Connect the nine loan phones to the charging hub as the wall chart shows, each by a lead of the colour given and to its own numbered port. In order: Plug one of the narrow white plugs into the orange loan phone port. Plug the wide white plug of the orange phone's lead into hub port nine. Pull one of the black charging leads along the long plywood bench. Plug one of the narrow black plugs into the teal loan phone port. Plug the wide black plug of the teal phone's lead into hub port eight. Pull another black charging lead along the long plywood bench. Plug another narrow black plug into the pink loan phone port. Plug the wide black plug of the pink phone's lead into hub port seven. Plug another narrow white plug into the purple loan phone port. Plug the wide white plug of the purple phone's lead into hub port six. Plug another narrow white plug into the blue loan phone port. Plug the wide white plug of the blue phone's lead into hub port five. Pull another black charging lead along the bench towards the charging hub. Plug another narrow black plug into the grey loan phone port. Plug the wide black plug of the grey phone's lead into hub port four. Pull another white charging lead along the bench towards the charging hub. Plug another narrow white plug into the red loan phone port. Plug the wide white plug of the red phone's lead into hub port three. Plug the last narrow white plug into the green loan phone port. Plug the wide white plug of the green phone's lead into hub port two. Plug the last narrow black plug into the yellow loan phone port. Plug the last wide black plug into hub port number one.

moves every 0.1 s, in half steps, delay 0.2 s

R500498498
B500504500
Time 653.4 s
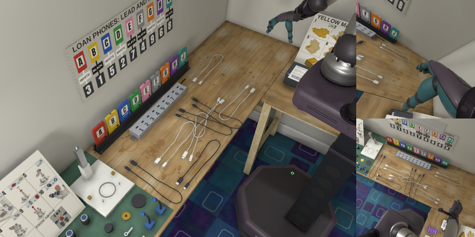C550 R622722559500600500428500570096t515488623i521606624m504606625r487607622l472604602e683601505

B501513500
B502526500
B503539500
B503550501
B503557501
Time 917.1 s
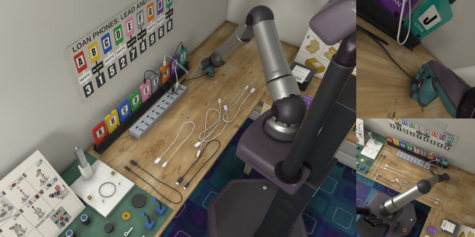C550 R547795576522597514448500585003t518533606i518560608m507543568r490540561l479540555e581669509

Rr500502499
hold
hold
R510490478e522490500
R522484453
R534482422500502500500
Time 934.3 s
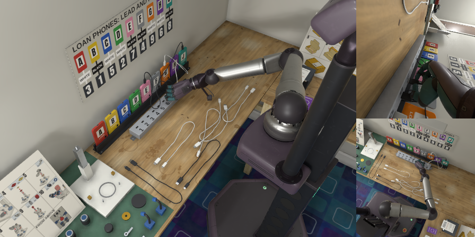C550 R492782526428548549443498418004t516533606i519560608m507545563r489543556l478541551e626724517

R500502498t503511495i502488494
R499498496500500500500t499500500i500499500
R499496494t500498500i500502500
Rt500495502i499504500
R498488498t500493501i499507499m500499503r500499502l500499502
R494482501500502502500t501493501m500499506r500499504l500499504
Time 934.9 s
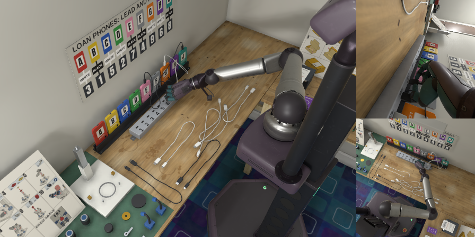C550 R492782525428548549443498418006t516532606i519561609m507545563r489543556l478541551e626724517

R493478503500518500500t501495500i499503499l500499503
R493480503498536500500t502499499m499500506r501499506l501499505
R496484501498550500500t501501499i500499500m499500505
R498488498498556500500t500502499m500499505r500499504l501499504
R500494498498560500500m500500502
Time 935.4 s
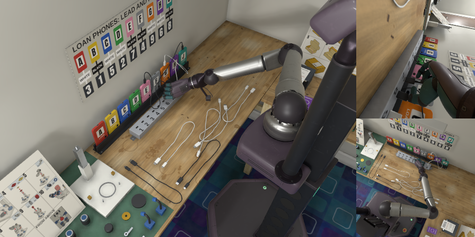C550 R491778526434549557434498425015t518525607i517567608m506544570r490541562l478539557e624719518

R502496498498556500500m500500502r500500502
R504498497498542500500t500501500
Rr500500501
hold
hold
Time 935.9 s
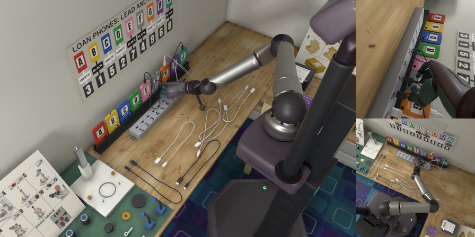C550 R491777527458550576412496453012t518527606i518566608m506544574r490541566l479539559e613709521

hold
hold
R500498500498500502500t500505500i501495500
R498498500497500505500
R498498500497500507500i500495500
R500500500497500507500i500495500
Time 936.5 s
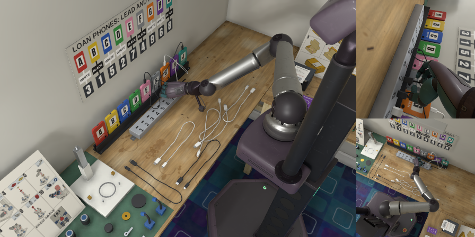C550 R491777527459550577411495456008t518530606i518564608m506544574r490540566l479539559e612709521

R505500503497500507500t500501500i500495500
R505500507497500507500t500502500
R505504507t500503500
R505506505t500503500
R504510501t500503500i500499500
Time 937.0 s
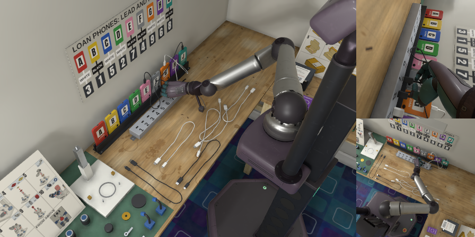C550 R491778528457550575411490456001t517534606i518557608m506544574r490540566l479539559e615713521

R504512499t501501499i501496498m500500499r500500499
R502514498t502507496i502490495m500500497r500500497l500501498
R497516496t503511493i503486491l501500497
R499518496t503510495i502488494m500500497r500500497l501501497
R502520500500500500500t502506497i502491496m500500497r500500497l501501497
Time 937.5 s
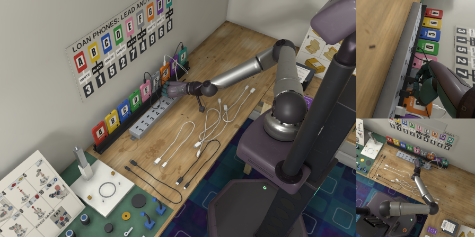C550 R492778528457549575411489456000t517539604i519554606m506544572r490540564l479539558e616715521

R504520501t502503500i501493498m500500497r500500497
Rt501502500i501494499m500500497r500500497l500500498
R504506499t501500501i501496500m500500497r500500497l500500498
R504500499t501499501i500497500m500500497l500500498
R504500499t501499501m500500497r500501498l500501498
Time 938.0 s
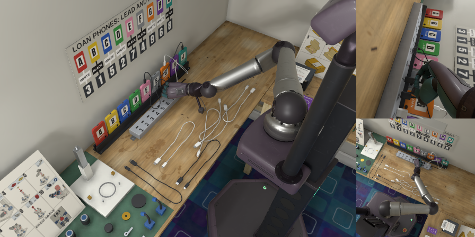C550 R491780528456549575411489456000t517542603i519552606m506544568r490540560l479540554e616717520

Rt501499501i500498500m500501499l500501499
Rt501499501m500500501r500501501l500500501
R502500500t501499501i500499500m500500503r500500503l500499502
Rt501499501m500499504l501499503
Rt501499501m500500504r500500503l501499503
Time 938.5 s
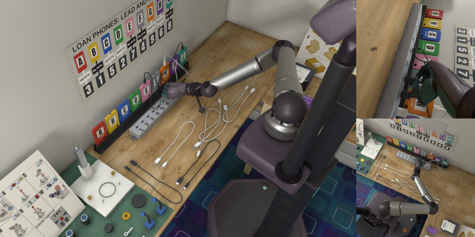C550 R492779528457550575411489456000t517540605i519553608m506544566r490541558l478541553e616716521

Rm500500503r500500503
R502500500t501498501i500500499m500500502
Rt501495502i500504500m500500502r500500502l500500502
R502498500t501492503i499509500m500500502r500500502
Rt501491502i499510500m500500502l500500502
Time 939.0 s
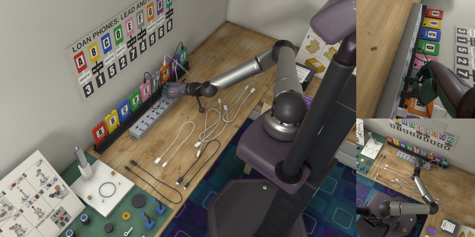C550 R492779528457549575411489456000t517539605i519553608m506543570r490541563l479539556e616716521

Rt501492502i499508500m500500502r500500502l500500502
Rt500496500m500500502
Ri500501500m500500502r500499501
Rt500500499
hold
hold
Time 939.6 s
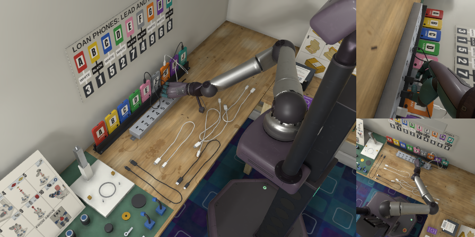C550 R492779528457549575411489456009t518529607i518565608m506543574r490541566l479539559e616716521

hold
R502496498
hold
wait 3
R513486485t500499500i500501500e512488500
R530472474501500496500e518466499
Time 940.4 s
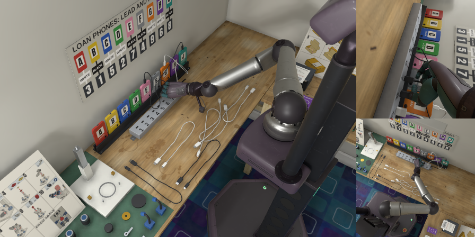C550 R492779528457549575411489456009t518530606i518564608m506543574r490540566l479539560e616715521

R555454467498500490500
R576440469497500482500
R598434481491500473500
R615432494485500464500
R628438508480500459500
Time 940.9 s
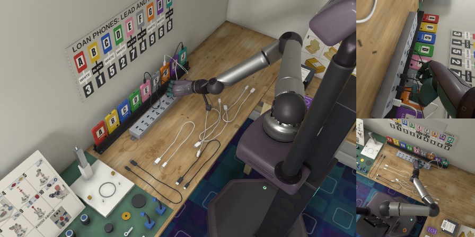C550 R501772523459553575411494456010t518529606i518565608m506543574r490540566l479539560e620705520

R631446516476506458500
R620458520473526464500e489310388
R602468523474550472500
R584478523478570480500
R572484523479578486500
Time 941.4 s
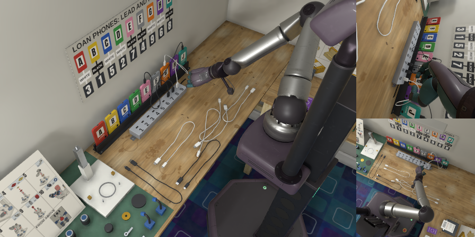C550 R526761525480571567409511461010t518529606i518565608m506543574r490540566l479539560e626662503

R565488520480582490500e417420428
R561490521480584494500
R557494520483584497500
R555496520484584499500
R552498518484582503500e457480476
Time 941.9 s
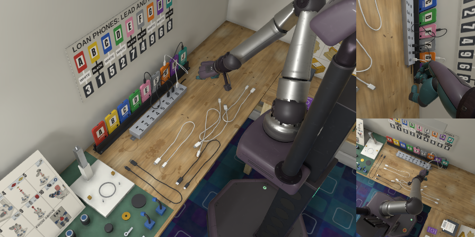C550 R542759529521581555402517511010t518529606i518565608m506543574r490540566l479539560e612642487

R552500516485582505500e471490489
R550500517487582507500e484498499
R550502517487584509500e489504506
R548504515490584510500e492508512
R548506515492582510500
